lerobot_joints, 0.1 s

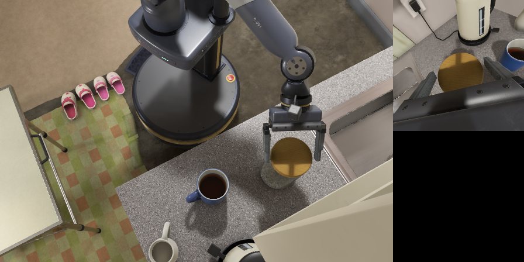R joints -79 39 69 -50 40 -110, 292 618 185, 60 49 -64, 63 -77 -1, 110. Torso joints 515. Camera 591 581 992, -25 -22 -94, -61 79 -2
{"j1.pos": -78.9, "j2.pos": 39.1, "j3.pos": 69.1, "j4.pos": -49.6, "j5.pos": 40.0, "j6.pos": -109.9, "grip.pos": 100, "t1.pos": 515.2}

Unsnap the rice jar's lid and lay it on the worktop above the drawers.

{"j1.pos": -78.9, "j2.pos": 39.0, "j3.pos": 69.3, "j4.pos": -49.3, "j5.pos": 39.6, "j6.pos": -110.5, "grip.pos": 64, "t1.pos": 515.2}
